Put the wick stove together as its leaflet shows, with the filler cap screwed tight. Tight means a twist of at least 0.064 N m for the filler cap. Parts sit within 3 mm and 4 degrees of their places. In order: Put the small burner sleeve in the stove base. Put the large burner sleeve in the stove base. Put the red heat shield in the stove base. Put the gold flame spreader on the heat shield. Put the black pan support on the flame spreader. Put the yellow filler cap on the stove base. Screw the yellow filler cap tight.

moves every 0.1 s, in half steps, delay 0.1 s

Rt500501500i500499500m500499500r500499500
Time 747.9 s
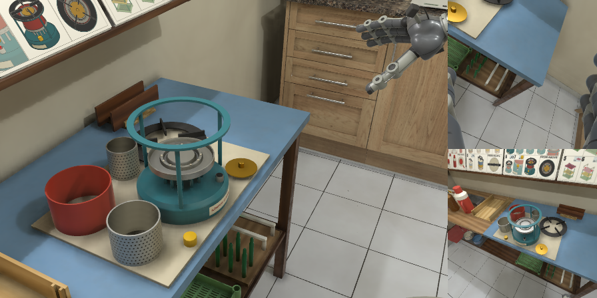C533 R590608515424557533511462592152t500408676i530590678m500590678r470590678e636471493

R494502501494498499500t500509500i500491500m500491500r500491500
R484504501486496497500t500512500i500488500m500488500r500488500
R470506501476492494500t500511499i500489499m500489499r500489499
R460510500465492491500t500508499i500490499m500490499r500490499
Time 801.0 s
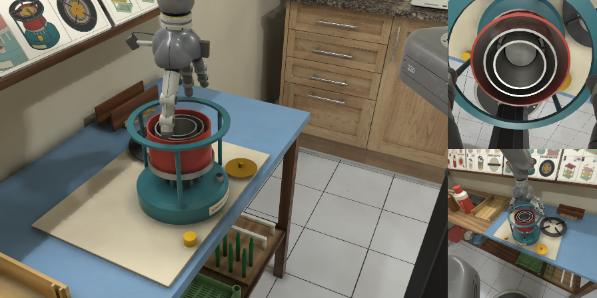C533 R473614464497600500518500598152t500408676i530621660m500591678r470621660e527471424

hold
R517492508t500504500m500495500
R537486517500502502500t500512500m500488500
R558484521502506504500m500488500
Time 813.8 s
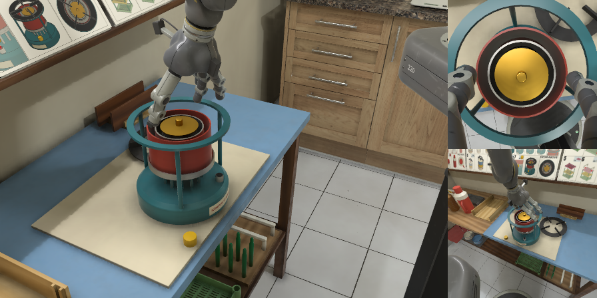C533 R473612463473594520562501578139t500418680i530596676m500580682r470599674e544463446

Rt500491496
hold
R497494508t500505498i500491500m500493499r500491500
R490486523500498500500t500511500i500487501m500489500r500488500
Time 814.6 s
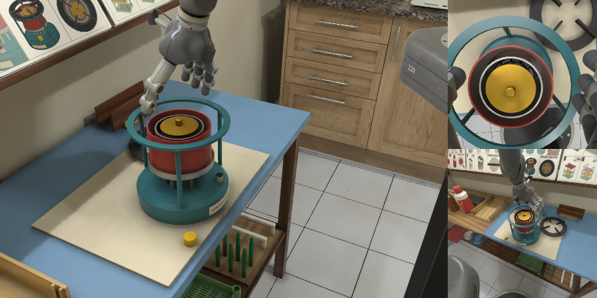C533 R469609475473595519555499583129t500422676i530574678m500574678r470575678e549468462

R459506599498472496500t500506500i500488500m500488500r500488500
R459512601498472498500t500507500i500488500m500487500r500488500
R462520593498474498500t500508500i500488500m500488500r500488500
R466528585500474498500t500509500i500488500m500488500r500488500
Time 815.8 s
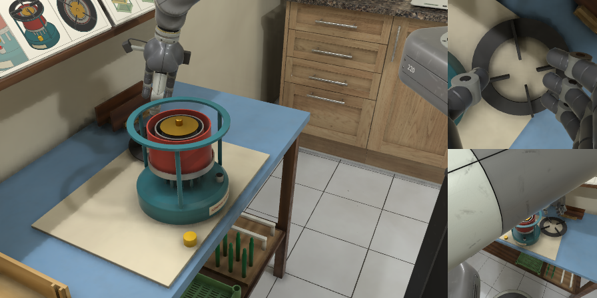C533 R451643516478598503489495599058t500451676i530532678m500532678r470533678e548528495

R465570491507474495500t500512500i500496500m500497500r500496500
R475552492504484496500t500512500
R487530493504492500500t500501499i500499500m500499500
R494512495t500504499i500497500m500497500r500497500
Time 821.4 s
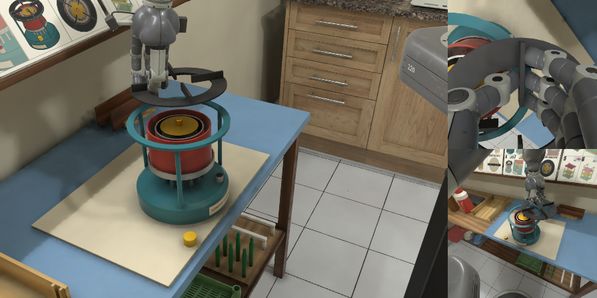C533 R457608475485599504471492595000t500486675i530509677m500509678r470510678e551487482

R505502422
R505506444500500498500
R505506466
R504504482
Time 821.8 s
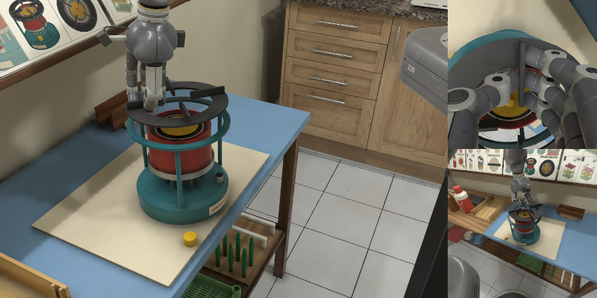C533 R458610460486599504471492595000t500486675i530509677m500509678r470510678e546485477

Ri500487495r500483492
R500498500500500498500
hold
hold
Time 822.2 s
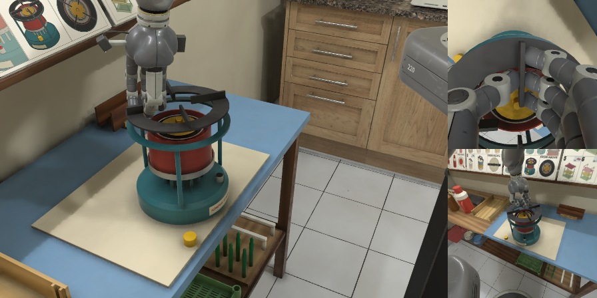C533 R458610458486599504471492595000t500486675i530509677m500509678r470510678e546485477

R502504500504502500500
R504510500508502503500
R502512498506502503500
R502512498502502502500
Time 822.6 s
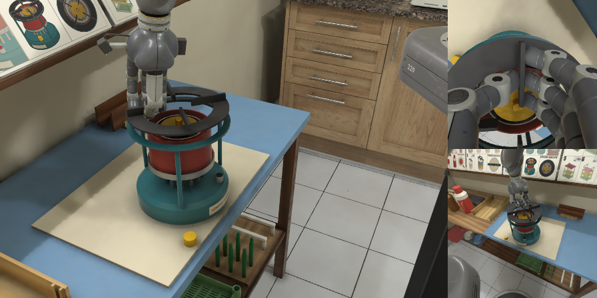C533 R458612459484598507472489595000t500486675i530509677m500509678r470510678e545484475

R502514500
R502514500
R500512498502500498500
R500512498
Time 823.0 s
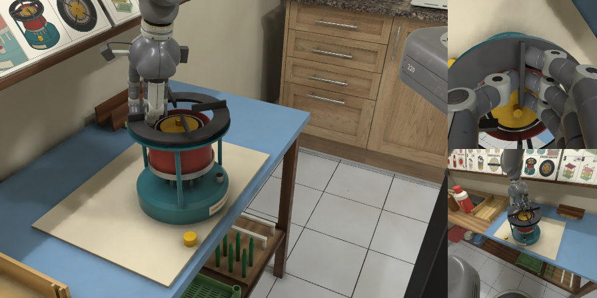C533 R458616459483598507473488596000t500486675i530509677m500509678r470510678e543485475

hold
hold
hold
hold
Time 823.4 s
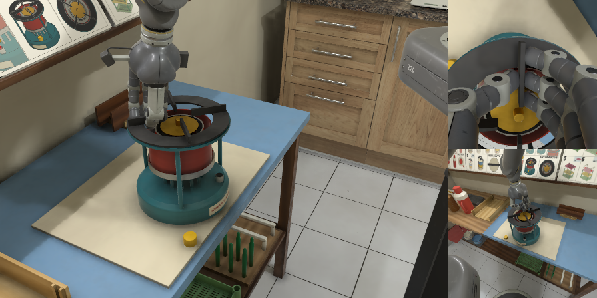C533 R458617458483598508473488595000t500486675i530509677m500509678r470510678e543486475

R500500500500500500500t500521489i500491496m500488495r500487494
Rt500507497i500497499m500496498r500496498
R502500500t500499500i500501500m500501500r500501500
Rt500498500i500502500m500502500r500502500
Rt500497500i500503500m500503500r500503500
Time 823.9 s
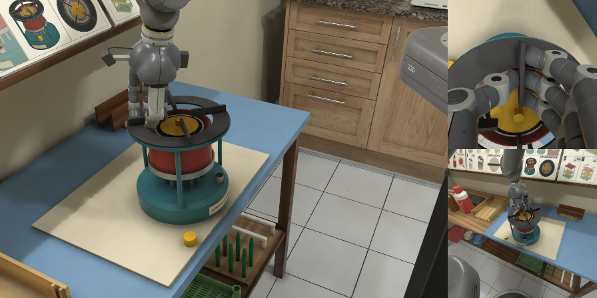C533 R458617458482598508473488595004t500484676i530511677m500511678r470512678e543486475

Rt500496500i500504500m500504500r500504500
Rt500493500i500508501m500508500r500508500
Rt500495500i500509501
Rt500497500i500509501
Ri500507500r500502500
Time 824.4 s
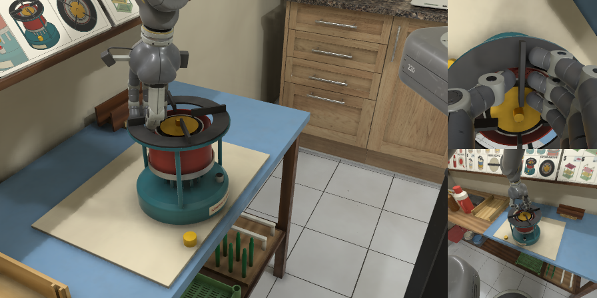C533 R458617458483598508473488595017t500478676i530518678m500518678r470519678e543486475

R500496500
R500480500i500499500
R500462500i500497500
R502456500
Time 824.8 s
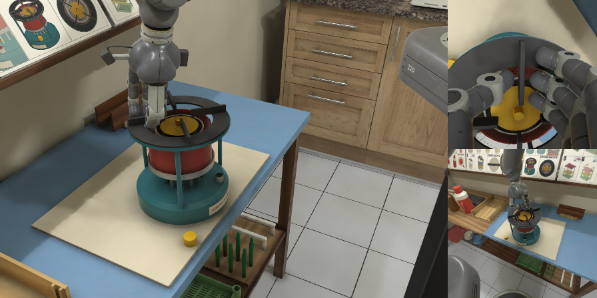C533 R458614459483598508473488595018t500478676i530523678m500520678r470520678e545483474

R500462498i500498500
R500480498
Ri500499500
hold
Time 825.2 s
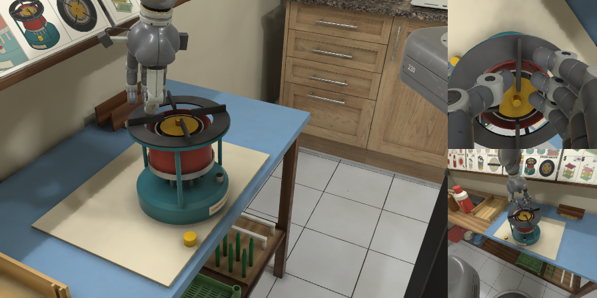C533 R459608458483598508473488595018t500478676i530520678m500520678r470520678e547480474

hold
R500498500t500497501i500505502m500503501r500505502
Rt500480506i500522505m500520505r500532506
Rt500459507i500570499m500545506r500568500
Rt500441502i500583489m500561500r500590481
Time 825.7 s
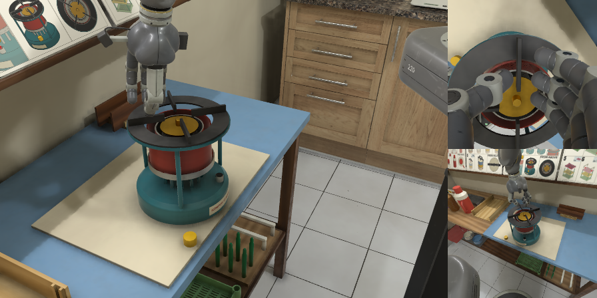C533 R458608458483598508473488595038t500469679i530532682m500530682r470537683e547480474

Rt500448496i500571481m500552495r500575472
R500500500t500465493m500531493
Rt500479493i500517489
Ri500512490
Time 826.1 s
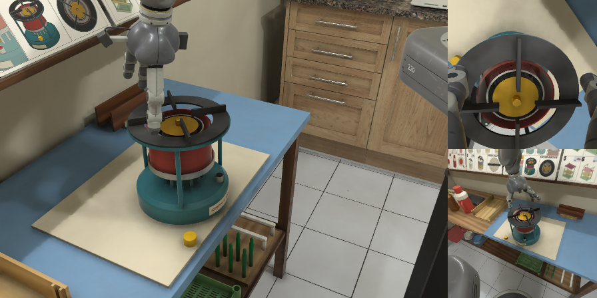C533 R458608458483598508473488595150t500415679i530613666m500588679r470621659e547480474

Rt500495498i500510491
R507496491500502502500t500507499m500492500
R520490476500506504500t500512500i500504497m500488500
R535486463499512510500t500511500m500489500
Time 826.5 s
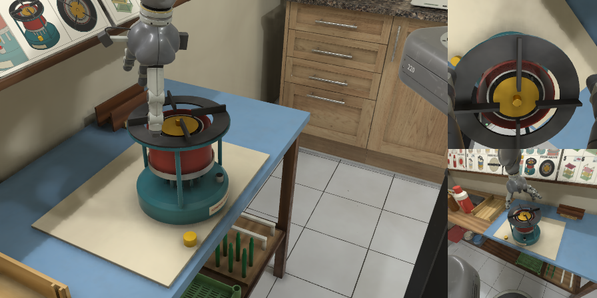C533 R459607457482598508474488596150t500412677i530624657m500585679r470624657e548478472

R546488454498520518500t500509499m500490499
R550492454496522520500t500508499m500489499
R544496458497520516500t500507500m500489500
R539500465499518514500t500506500m500488500
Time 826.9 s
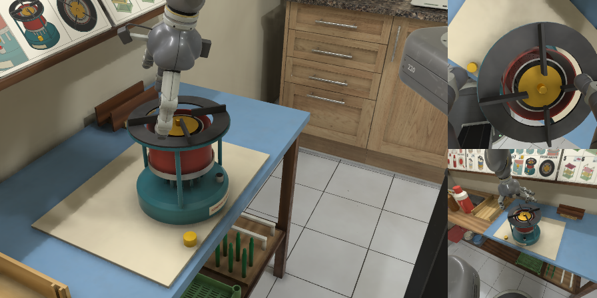C533 R469605447471595510490487599123t500424676i530625657m500571678r470624657e552464460

R535502469501516514500t500507500m500487500
R535502469501516512500t500507500m500488500
R533504471501516510500t500508499m500488500
R529506472501516510500t500508499m500488500
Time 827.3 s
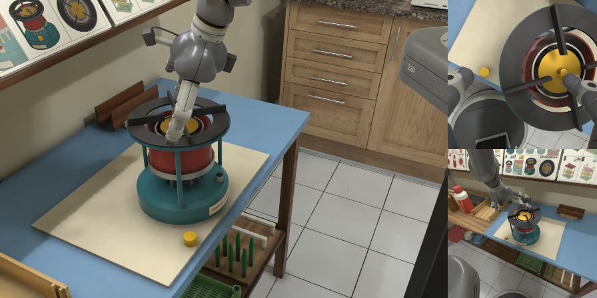C533 R477605440463592515504486599102t500431676i530625657m500556678r470624657e552458448

R529510468501516512500t500509500m500488500e493510511
R532516461503518514500t500509500m500488500e480522518
R532520457505520516500t500510500m500495500
R530528452506524519500t500510500m500495500
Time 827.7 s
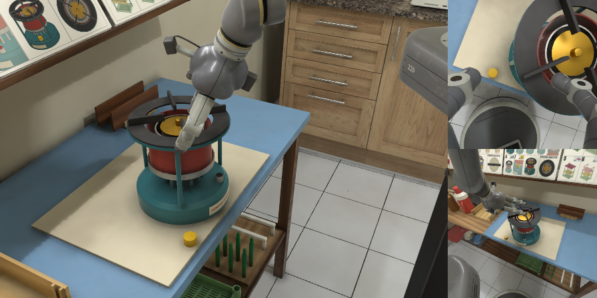C533 R483608432456587522519485597079t500441676i530625657m500543678r470624657e547462450

R531538449506526521500t500510500m500496500
R529552448506526521500t500512500
R526564452508528523500t500512500e383604437
R517576461510528523500t500503500m500494499e385622420
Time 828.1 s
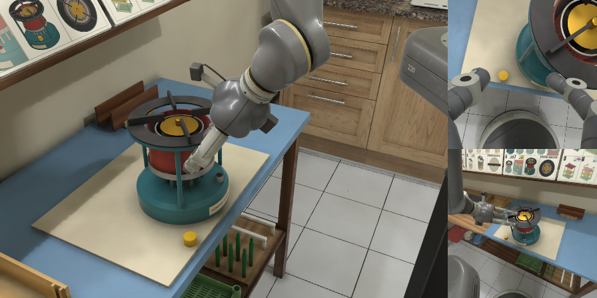C533 R489617421449579535540486591063t500452676i530625657m500539678r470624657e526479442

R504586472510526523500t500510498i500497503m500481495r500496504e398630409
R495592486510524523500t500501500i500500499m500499500r500501500e418632408
R484600499510522521500t500504500i500500499m500505501e439634416
R475602508510520519500i500502498e456626432
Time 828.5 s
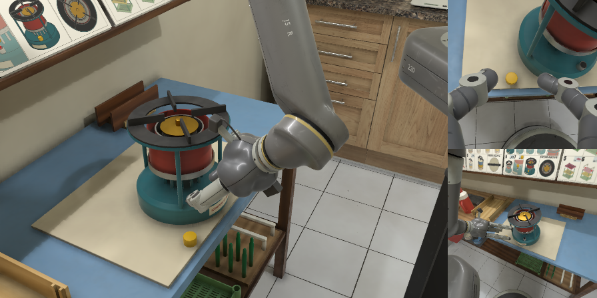C533 R489636416444566550558488581047t500459675i530623659m500530676r470624658e507508423

R473598512509514515500e472620453
R477586514505510510500e484596473
R485562513r500502498e493564485
R491538509500502502500e498540500
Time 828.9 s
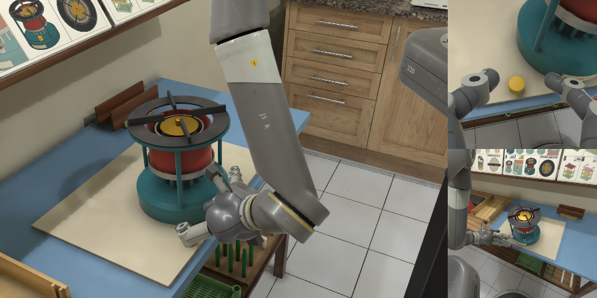C533 R484656419443557559567491574053t500460676i530625657m500537678r470623658e503529416

R497518506e500520504
hold
hold
hold
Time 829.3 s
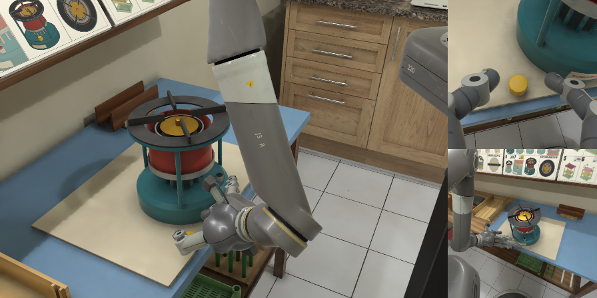C533 R483660420443557559567491573053t500460676i530625657m500537678r470623659e502531416

R496514504500500498500t500505500m500496500r500502498
R493528505
R493536505m500496500
R493536505t500501500m500499500
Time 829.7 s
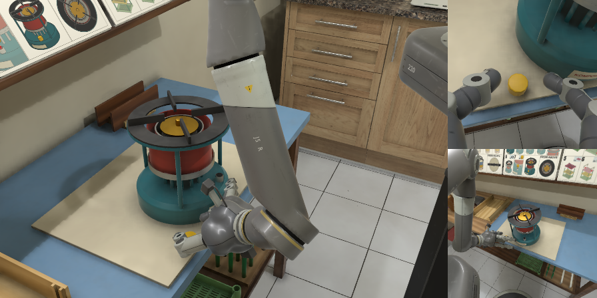C533 R482664421444557559567490573047t500464676i530625657m500534678r470622659e502535416

R495528506t500504499i500498502m500494499r500502498e501530506
R498520504t500503500i500500501m500497500r500503497
R498510502t500504499i500498501m500494499r500502498
R500504500t500501501i500500499m500500501r500503497
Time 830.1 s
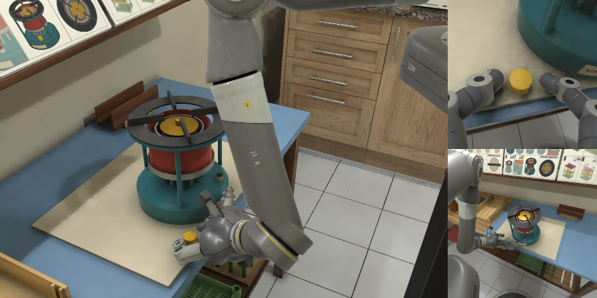C533 R481670422443557559567491573040t500467675i530625657m500530677r470621660e503540417

Rt500504500i500499500m500494499r500502498
Rt500499501i500503497m500502501r500505496
Rt500503500i500505495m500497500r500504496
Rt500504500m500497501
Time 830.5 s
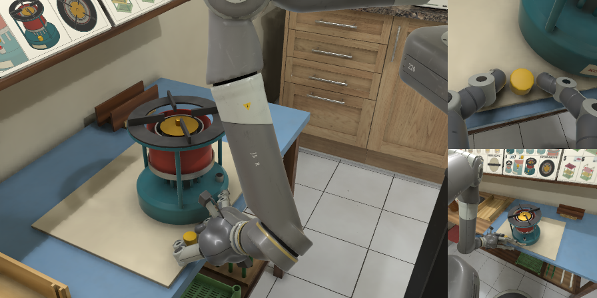C533 R481670421443557559567491573036t500468676i530619662m500528678r470622659e503540417

hold
Rt500505500m500496500
Rt500505500m500495500
Rt500505500m500495500
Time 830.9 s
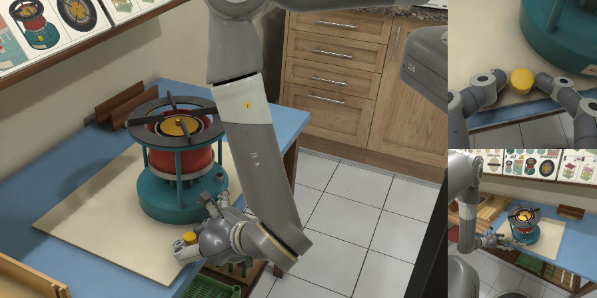C533 R481670421443557559567491574031t500470676i530619662m500524678r470624657e503540417

Rt500506500m500495500
Rt500503499m500497499
Rt500508497i500503497m500490496r500496504
Rt500513495i500499501m500482492r500493506
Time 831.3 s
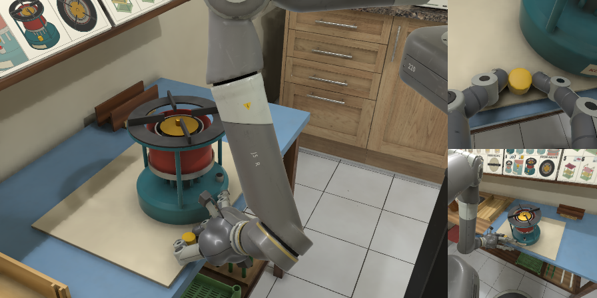C533 R481670421443557559567491574027t500471677i530619662m500521678r470624657e503540417

Rt500515495i500496504m500481492r500493506
Rt500515495i500494504m500481493r500492506
Ri500494505r500492506
Ri500492505r500492506
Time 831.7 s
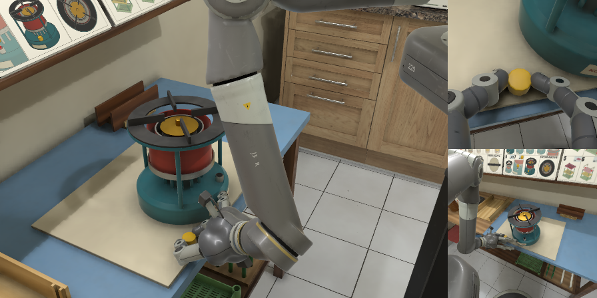C533 R481670421443557559567491574024t500472676i530613667m500519677r470616664e503540417

Ri500492505r500492505
R504500502i500493504r500492505
R506494503i500493504r500492505
R506486505502498500500i500494503r500492505
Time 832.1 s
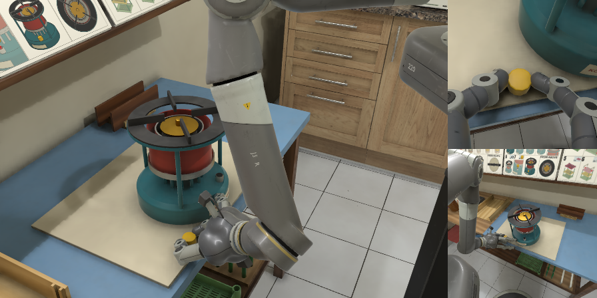C533 R481670422443557559567491573024t500472676i530604672m500519677r470606671e502539417

R509482507502494500500t500510497i500494503m500487495r500493504
R517482510500492500500t500506499m500492498
R527482514500488500500i500496502
R536482521500484500500r500498500
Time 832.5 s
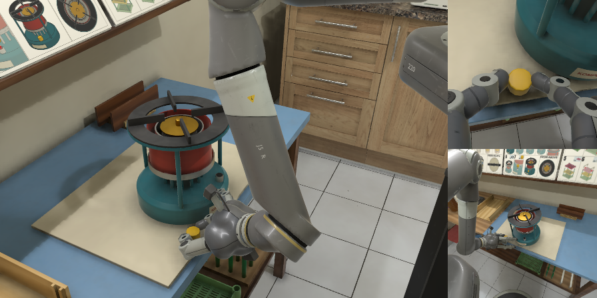C533 R484666423440557556563491577025t500472676i530598675m500520678r470599675e502536418

R549476536500476500500t500507498i500497501
R560468551502470500500m500491497r500498501
R560462568502468500500t500508497m500489496r500498501e505490553
R557462579500468500500t500509497m500487495
